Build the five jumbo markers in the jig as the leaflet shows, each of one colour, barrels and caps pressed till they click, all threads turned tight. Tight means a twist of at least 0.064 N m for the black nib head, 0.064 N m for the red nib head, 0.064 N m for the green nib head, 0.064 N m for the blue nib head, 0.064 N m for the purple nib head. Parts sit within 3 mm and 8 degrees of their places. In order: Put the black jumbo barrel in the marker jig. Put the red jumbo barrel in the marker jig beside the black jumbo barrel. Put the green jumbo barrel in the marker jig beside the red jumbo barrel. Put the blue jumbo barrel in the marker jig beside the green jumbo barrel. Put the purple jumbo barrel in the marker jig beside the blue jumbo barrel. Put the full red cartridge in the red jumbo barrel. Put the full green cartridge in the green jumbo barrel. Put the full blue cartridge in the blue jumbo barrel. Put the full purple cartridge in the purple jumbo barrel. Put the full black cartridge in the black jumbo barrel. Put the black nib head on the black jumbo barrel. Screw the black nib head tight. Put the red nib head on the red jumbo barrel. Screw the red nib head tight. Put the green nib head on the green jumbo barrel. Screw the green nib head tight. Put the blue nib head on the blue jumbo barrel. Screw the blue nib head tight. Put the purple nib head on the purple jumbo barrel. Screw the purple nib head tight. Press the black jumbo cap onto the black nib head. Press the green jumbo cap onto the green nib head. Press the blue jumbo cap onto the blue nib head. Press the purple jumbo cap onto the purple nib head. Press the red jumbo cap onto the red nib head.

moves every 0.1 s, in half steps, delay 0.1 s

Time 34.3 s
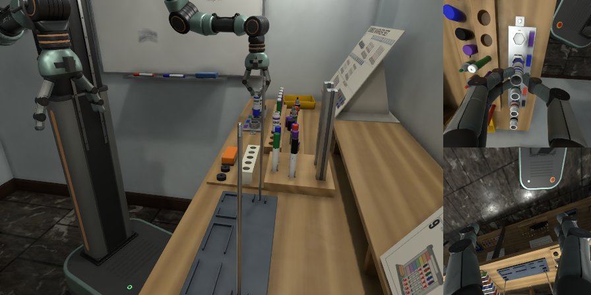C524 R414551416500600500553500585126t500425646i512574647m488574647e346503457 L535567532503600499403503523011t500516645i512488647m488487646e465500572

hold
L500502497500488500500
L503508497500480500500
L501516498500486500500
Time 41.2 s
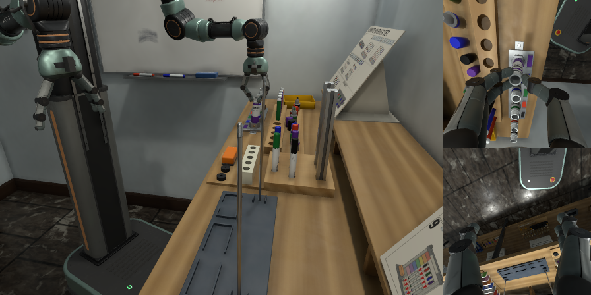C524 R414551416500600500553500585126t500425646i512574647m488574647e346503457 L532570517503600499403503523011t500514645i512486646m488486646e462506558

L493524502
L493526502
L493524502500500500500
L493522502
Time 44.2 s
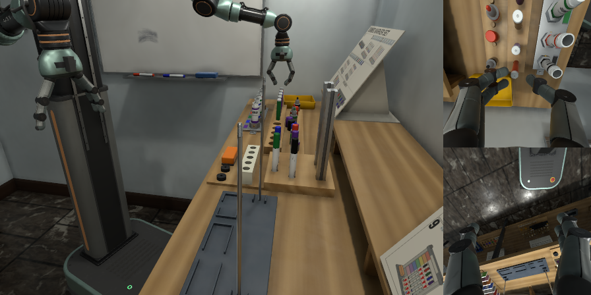C524 R414551416500600500553500585126t500425646i512574647m488574647e346502457 L566566572503600499403503522028t500523645i512478646m488478647e488485577

hold
hold
hold
L498498499
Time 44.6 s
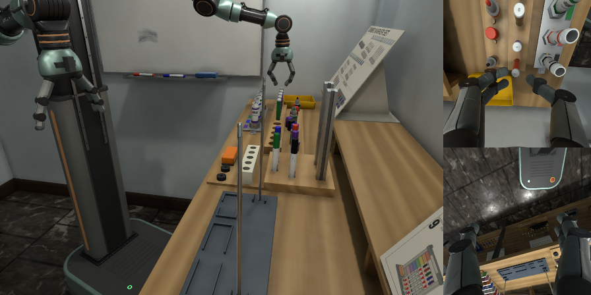C524 R414551416500600500553500585126t500425646i512574647m488574647e346502457 L566566573503600499403504522028t500523645i512478646m488478647e488484576

L498508499t500496500i500504500m500505500
L497524497
L497528497t500496501m500505500
L498520499t500496501i500504501m500505500
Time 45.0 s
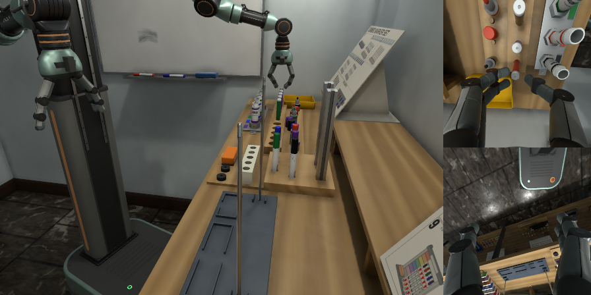C524 R414551416500600500553500585126t500425646i512574647m488574647e346503457 L566570572503600499403503522022t500520645i512481646m488482647e489485574

L497510500t500496500i500504500m500505500
Lt500495500i500504500m500505500
Lt500495500i500505500m500505500
Lt500495500i500505500m500505500
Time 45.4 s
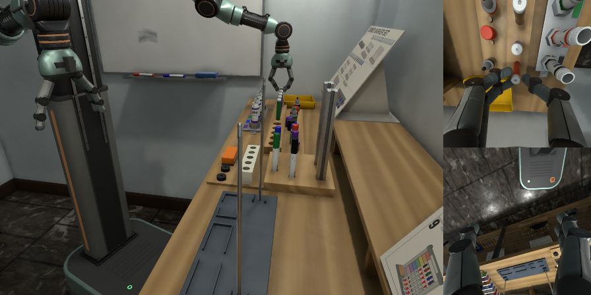C524 R414551416500600500553500585126t500425646i512574647m488574647e346502457 L566573573503600499403503522012t500515645i512485646m488487647e490486572

Lt500495500i500505500m500505500
Lt500500499i500502500m500501500
Lt500496498i500502499m500502499
Lt500493497i500505498m500505498
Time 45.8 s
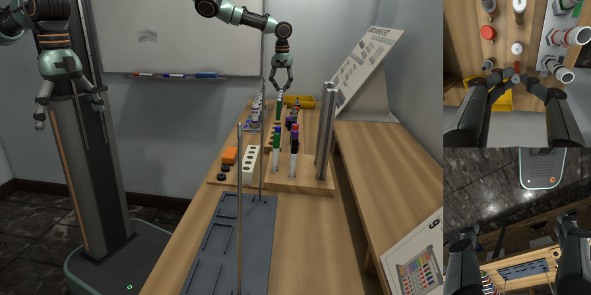C524 R414551416500600500553500585126t500425646i512574647m488574647e346502457 L566573573503600499403504522008t500514646i512487647m488490647e490486572

Lt500490496i500506497m500507497
L498480499
L497454500i500507497
L488430495
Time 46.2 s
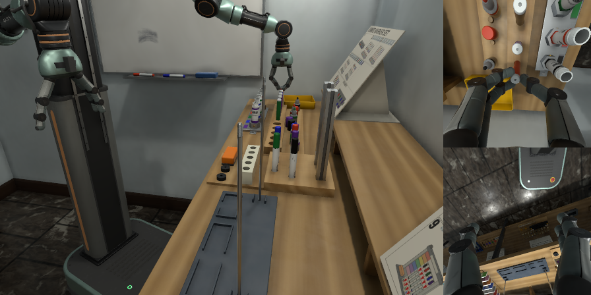C524 R414551416500600500553500585126t500425646i512574647m488574647e346502457 L566570572504600499403504522005t500512645i512488646m488491647e489485573

L472418484
L452416470
L437422457
L428438455
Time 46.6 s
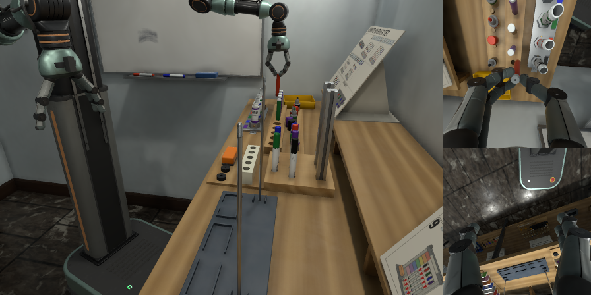C524 R414551417500600500553500585126t500425646i512574647m488574647e346502457 L559554568504600500403504522005t500512645i512488646m488491647e482481586

L426452461
L431470473
L444490489
L460500498
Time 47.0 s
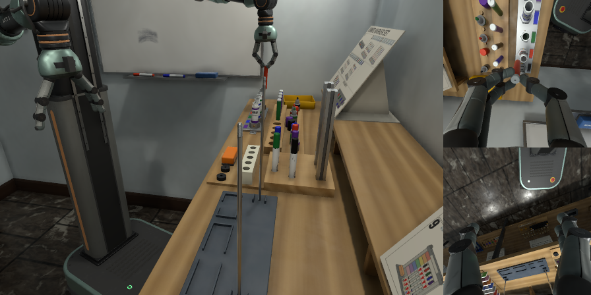C524 R413551416500600500553500585126t500425646i512574647m488574647e346503457 L545545561504600500403504523005t500512645i512488646m488491647e477470600

L482500500
hold
hold
hold
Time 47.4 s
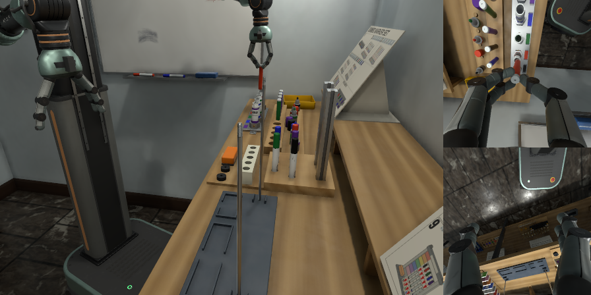C524 R414551416500600500553500585126t500425646i512574647m488574647e346503457 L541546561504600499403504522005t500512645i512488646m488491647e476465604

hold
L496498499
hold
L497498497
hold
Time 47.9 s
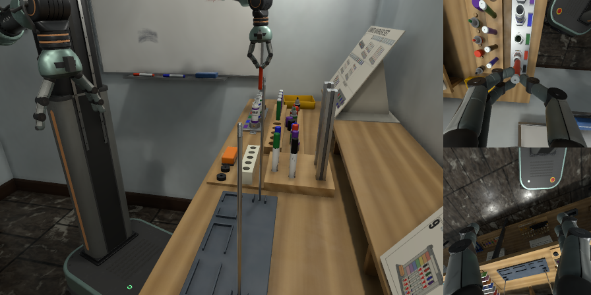C524 R414551416500600500553500585126t500425646i512574647m488574647e346503457 L541546561503600499403504522005t500512645i512488646m488491647e476465604

hold
L501504498
L503512497
L500524497
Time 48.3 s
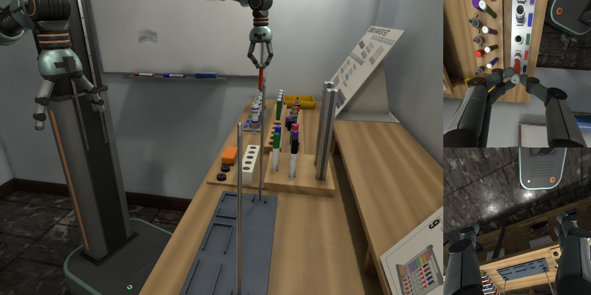C524 R414551416500600500553500585126t500425646i512574647m488574647e346502457 L542546561503600499403504522005t500512645i512488646m488491647e476466603

L498536499
L498556499
L497572500
L496568499
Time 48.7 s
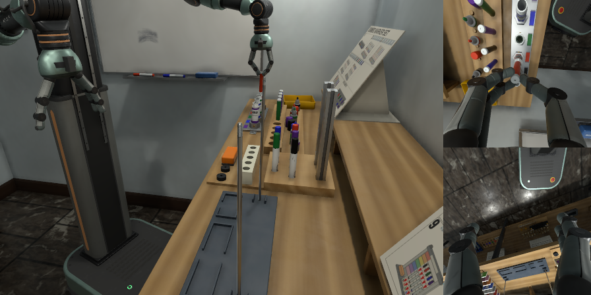C524 R414551416500600500553500585126t500425646i512574647m488574647e346503457 L542555560503600499403503522005t500512645i512488646m488491647e473477598

L494558500
L496542499
L497524500
L497508500
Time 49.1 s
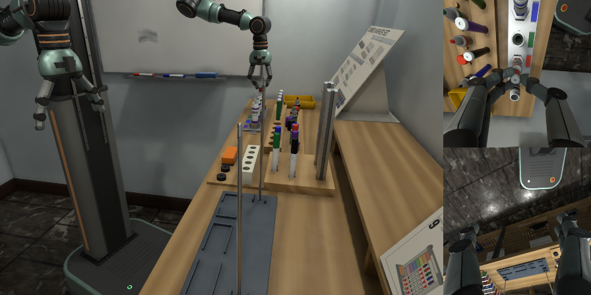C524 R414551416500600500553500585126t500425646i512574647m488574647e346503457 L542568561503600499403503522005t500512645i512488646m488491646e470486590

L497500500
hold
hold
L498496499500498500500t500496499i500503499m500503499
L498494499500496500500t500499500i500501500m500501500
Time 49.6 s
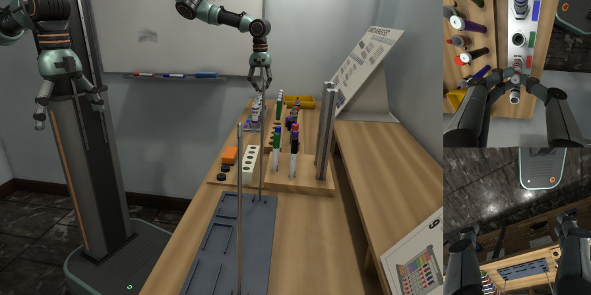C524 R414551416500600500553500585126t500425646i512574647m488574647e346503457 L542570561504600499403504522005t500512645i512488646m488491646e469487590

L497490500t500502500i500498500m500498500
L497482497t500503500i500497500m500497500
L499468489t500504500i500496500m500496500
L504458474t500508500i500492500m500489500
